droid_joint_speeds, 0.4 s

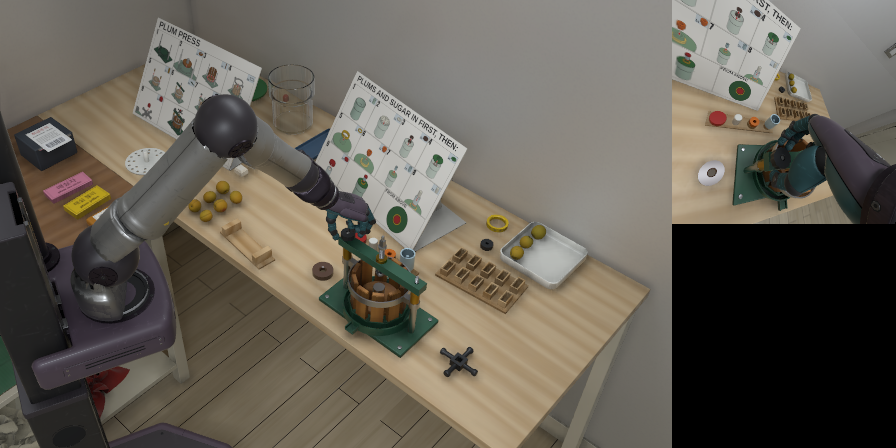R joints 18 42 35 108 81 -29 -81, 578 71 191, -1 0 -100, 99 -13 -1, 39, tips 15 19 124, 24 74 126, 6 74 125, -10 41 66, -22 39 60. Torso joints 747. Base. Camera 7 -1048 1391, 32 66 -68, 90 -43 1

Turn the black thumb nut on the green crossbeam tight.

[0.00, 0.02, -0.02, 0.00, -0.05, 0.06, -0.03, 0.59, 0.000, 0.000, 0.000, 0.000, 0.000, 0.000, 0.000, 0.000, 0.000, 0.000, 0.000, 0.000, 0.000, 0.000, 0.000, 0.000, 0.000, 0.000, 0.000]
